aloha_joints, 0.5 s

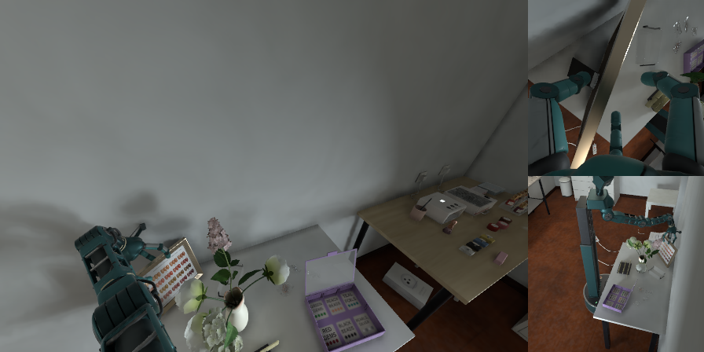R joints -16 62 37 -19 -75 170, 665 74 222, -16 -46 -87, -92 -25 30, 84, tips 0 -51 153, 43 25 152, -43 25 152. Torso joints 688. Base. Head -34 31. Camera 105 -50 856, 71 -47 -52, -55 -83 0
[-0.285, 1.074, 0.645, -0.334, -1.306, 2.972, 0.57, 0.000, -0.051, 0.153, 0.043, 0.025, 0.152, -0.043, 0.025, 0.152, 0.688, 0.000, 0.000, 0.000, -0.585, 0.547]

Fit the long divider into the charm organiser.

[-0.387, 0.903, 1.179, -0.450, -1.496, 2.755, 0.58, 0.000, -0.052, 0.153, 0.044, 0.025, 0.152, -0.044, 0.025, 0.152, 0.688, 0.000, 0.000, 0.000, -0.585, 0.547]
